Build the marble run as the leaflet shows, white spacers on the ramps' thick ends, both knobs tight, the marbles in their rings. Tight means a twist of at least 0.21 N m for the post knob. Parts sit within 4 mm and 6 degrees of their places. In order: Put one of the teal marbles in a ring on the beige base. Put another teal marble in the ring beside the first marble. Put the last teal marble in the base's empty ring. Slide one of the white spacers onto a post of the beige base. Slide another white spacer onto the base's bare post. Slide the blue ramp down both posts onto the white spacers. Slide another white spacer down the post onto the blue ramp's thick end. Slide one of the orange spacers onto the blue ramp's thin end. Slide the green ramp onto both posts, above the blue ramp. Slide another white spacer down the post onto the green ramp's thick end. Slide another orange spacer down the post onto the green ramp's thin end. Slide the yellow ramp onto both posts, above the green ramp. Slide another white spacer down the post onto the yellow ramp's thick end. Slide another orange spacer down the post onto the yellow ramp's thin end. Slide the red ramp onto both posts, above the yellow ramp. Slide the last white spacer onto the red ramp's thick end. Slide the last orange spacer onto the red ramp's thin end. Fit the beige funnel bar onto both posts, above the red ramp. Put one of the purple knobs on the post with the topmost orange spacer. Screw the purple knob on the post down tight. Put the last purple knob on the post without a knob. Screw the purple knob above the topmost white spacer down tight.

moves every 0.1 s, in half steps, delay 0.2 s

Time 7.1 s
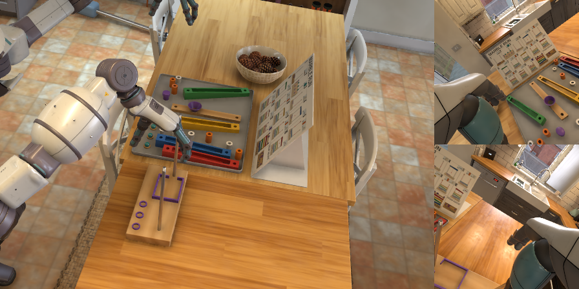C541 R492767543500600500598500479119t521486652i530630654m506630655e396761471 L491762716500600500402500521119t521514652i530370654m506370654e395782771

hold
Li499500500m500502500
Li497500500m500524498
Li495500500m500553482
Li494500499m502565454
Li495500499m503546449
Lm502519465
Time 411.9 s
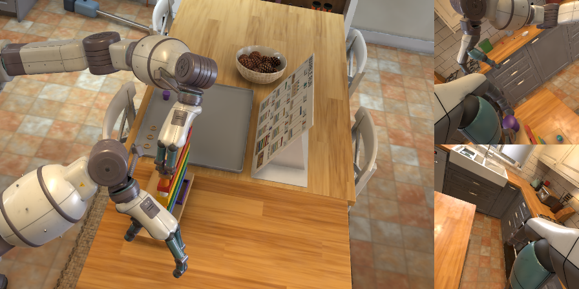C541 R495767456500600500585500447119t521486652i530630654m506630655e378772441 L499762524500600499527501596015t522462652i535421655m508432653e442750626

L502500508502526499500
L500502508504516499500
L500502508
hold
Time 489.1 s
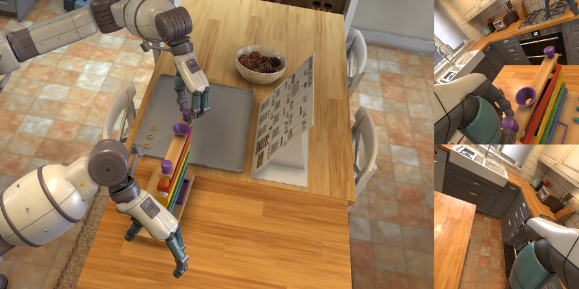C541 R495767456500600500585500447119t521486652i530630654m506630655e379772441 L510762582501600500435501576018t521464653i534422655m508430654e440753692

L496498501500500500500
hold
L498500501500512500500m500511495
L498500501501526502500
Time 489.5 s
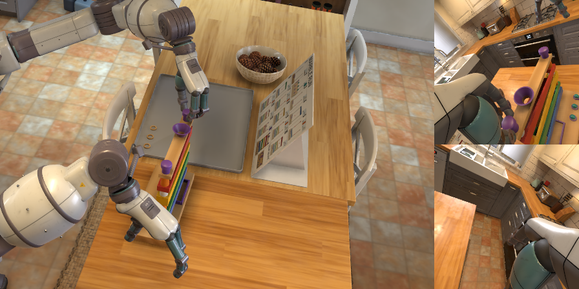C541 R495767456500600500585500447119t521486652i530630654m506630655e379772441 L510762582500600500437501578017t521463653i534422655m508430653e441754692

L498500501501534502500
L498500501501534502500
L498500501501536502500
L496500501502536499500
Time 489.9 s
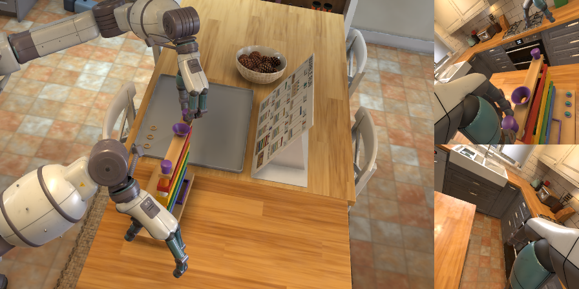C541 R495767456500600500585500447119t521486652i530630654m506630655e379772441 L510762581500600499452501588017t521463653i534422655m508430653e443758690

L496500501502536499500t502472490m500510495e511508474
L498500501502536501500
L498500501501536502500t501471489i497519493m500511495
L499500502501536502500
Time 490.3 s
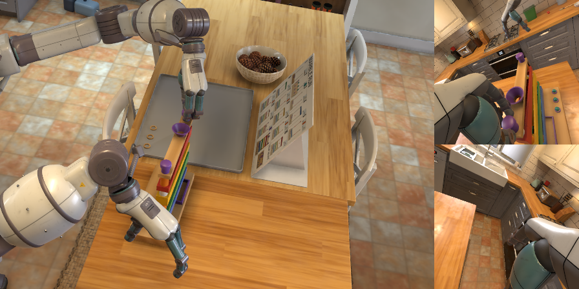C541 R495767456500600500585500447119t521486652i530630654m506630655e379772441 L510762581500600499476501597017t521463653i534422655m508430653e445760685

L499500502502536501500
L499500502502534501500e508496462
L497500503502524499500
L497500503502512499500
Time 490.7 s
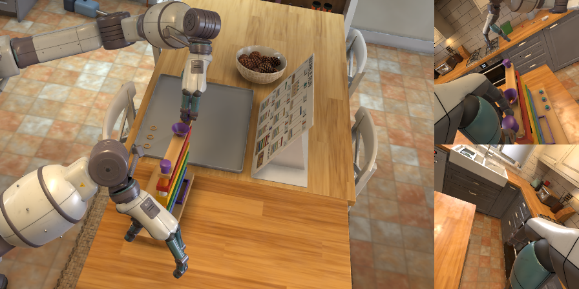C541 R495767456500600500585500447119t521486652i530630654m506630655e378772441 L510762581500600499501501600017t522463653i534422655m509430653e447762678

hold
hold
L499502504502514501500
L499502504502528501500
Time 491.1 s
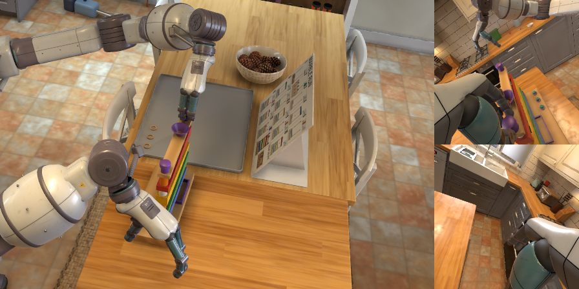C541 R495767456500600500585500447119t521486652i530630654m506630655e378772441 L509762581500600499509501600017t522463653i534422655m509430653e447762676

L499502504502534499500
L499502504502534499500
L499502504502536501500
L499502504502534501500
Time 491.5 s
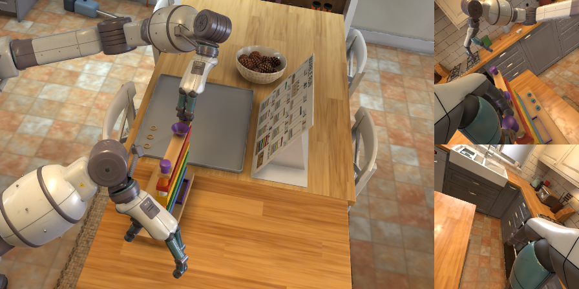C541 R495767456500600500585500447119t521486652i530630654m506630655e378772441 L509762581500600499527501596017t522463652i534421655m509430653e448762669

L497502505502522501500
Lt499472490i497520493m499510496
hold
hold
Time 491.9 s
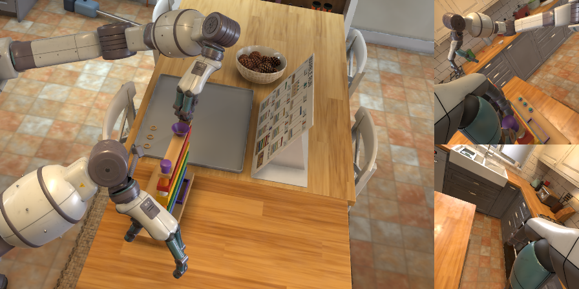C541 R495767456500600500585500447119t521486652i530630654m506630655e378772441 L509762581499600499544502590017t522463652i534421655m509430653e449761663

L501500502500500500500
L501500502
hold
hold
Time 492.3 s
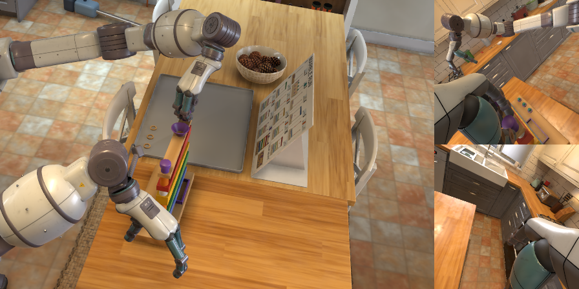C541 R495767456500600500585500447119t521486652i530630654m506630655e378772441 L509762581499600498544502590017t522463653i534421655m508431653e449761662

hold
L498498501500500500500
hold
hold
hold
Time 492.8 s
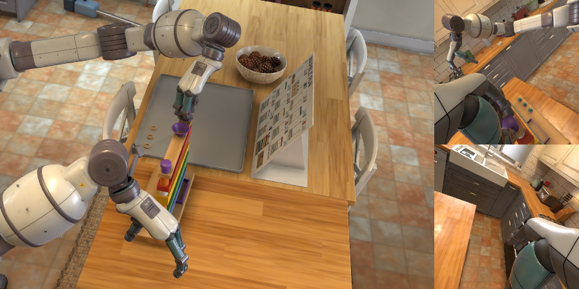C541 R495767456500600500585500447119t521486652i530630654m506630655e378772441 L510762581499600498544502590017t522463653i534421655m508431654e449761662

Lt498474492i497518494m500508497
Lt499488497i499508498m500503499
Lt500500499i500499500m500500499
L498500501t500500499m500499500
Lt500500499i500499500m500499500
Li500499500m500498500
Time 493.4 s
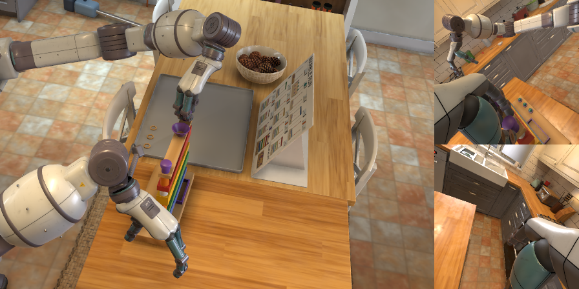C541 R495767456500600500585500447119t521486652i530630654m506630655e378772441 L510762580499600498544502590020t522465652i534420655m508430653e449761662

Lt500501500i500498500m500497500
Lt500504501i500495500m500492501
Lt500508501i500492500m501484501
Lt500508501i500495500m501482500
Lt500503500m501491500
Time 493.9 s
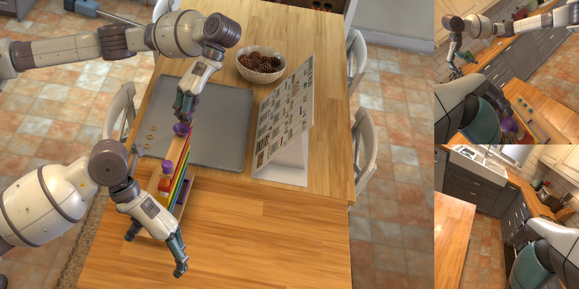C541 R495767456500600500585500447119t521486652i530630654m506630655e378772441 L509762580499600498545502589029t522469653i534416655m508424654e449761662

Lt500499500i500501500m500499500
Lt500497500
Lm500502500
Lm500501500
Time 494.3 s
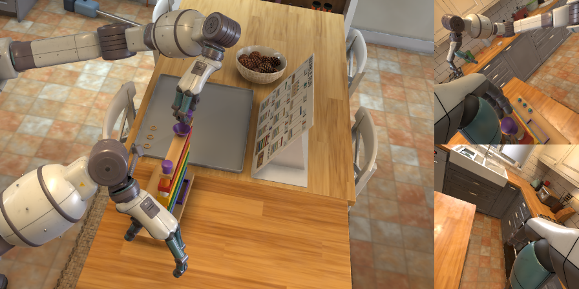C541 R495767456500600500585500447119t521486652i530630654m506630655e378772441 L509762581499600498544502590039t522472653i534413655m509412654e449761662

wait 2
L501500504504486499500
L500502506504470499500
L498500507502462499500
L499500504500462500500
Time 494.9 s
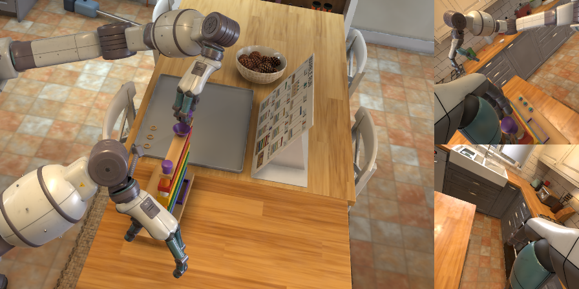C541 R495767456500600500585500447119t521486652i530630654m506630655e378772441 L509762581500600500535500594038t522471653i534413655m509413654e449762666

L500500500498462501500e495502547
L499502498498462501500
L500500500498462499500
L500498500499464498500
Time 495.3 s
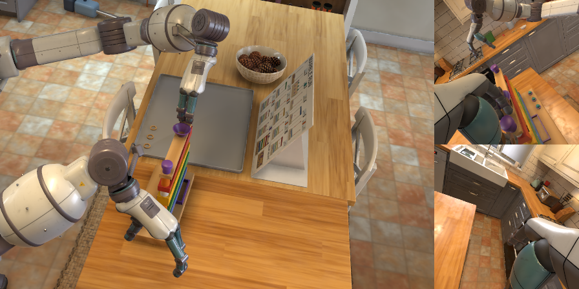C541 R495767456500600500585500447119t521486652i530630654m506630655e378771441 L509762582499600501509500600038t522471653i534413655m509413654e448762676

L501498502499464498500
L500500500498462501500e490490536
L501502502498462501500
L500500500499462498500
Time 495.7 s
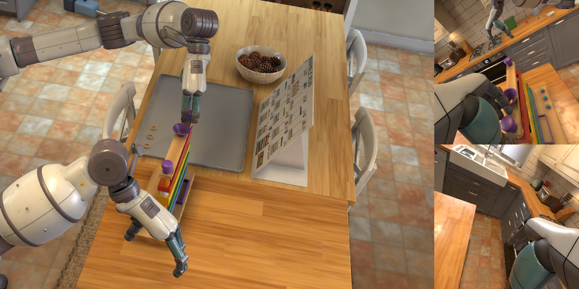C541 R495767456500600500585500447119t521486652i530630654m506630655e378772441 L510762582499600500482500598038t522471653i534413655m509413654e446762683

L500500500499462498500
L500498500498466499500
L500500500498478501500
L500500500500492500500
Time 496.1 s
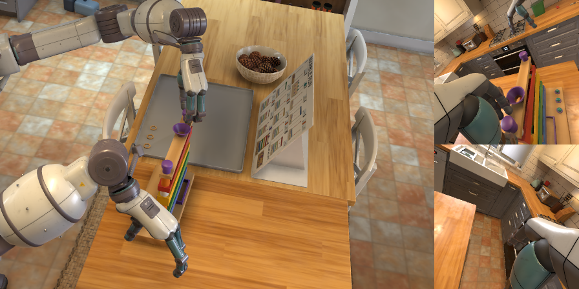C541 R495767456500600500585500447119t521486652i530630654m506630655e378772441 L509762581500600500457500590038t522471653i534413655m509413654e443759689

hold
hold
L502500499t499496500i500505500m500503500
L504500499t499495500i500506500m500504500
L504500499t500495500i500506500m500505500
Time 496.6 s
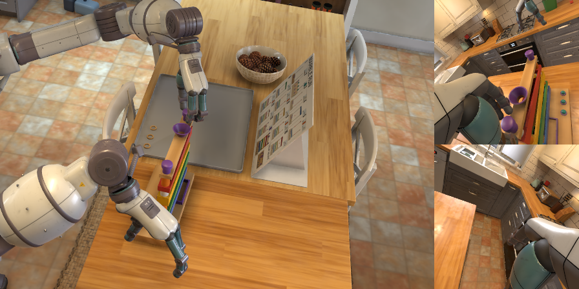C541 R495767456500600500585500447119t521486652i530630654m506630655e378772441 L510762581500600500453500588037t522471653i534413655m509413654e443759689

Lt500495500i500506500m500504500
L502500499t500499500i500506500m500504500
Lt500501499m500505500e498494501
Li499501499
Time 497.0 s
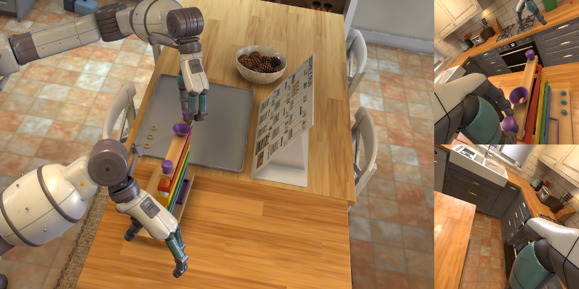C541 R495767456500600500585500447119t521486652i530630654m506630655e378772441 L510762581500600500454500589026t521466654i534421655m509419654e443759688

Lm500505500
Lm500505500
Lm500505500
L501500502t500500501m500505500
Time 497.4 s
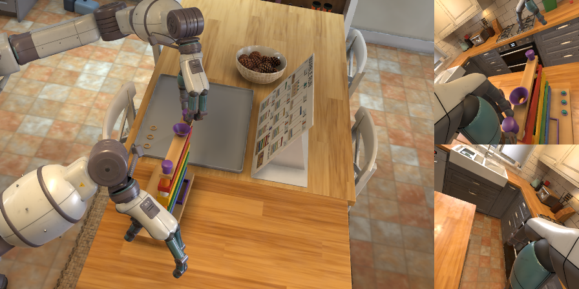C541 R495767456500600500585500447119t521486652i530630654m506630655e378772441 L510762581500600500454500589024t521468653i534421655m509425654e443758689

Lm501500500
Lt501488498i499506499m500504498
Lt502476493i499512496m499510494
Lt503469489i498516495m498514493
Li498516494
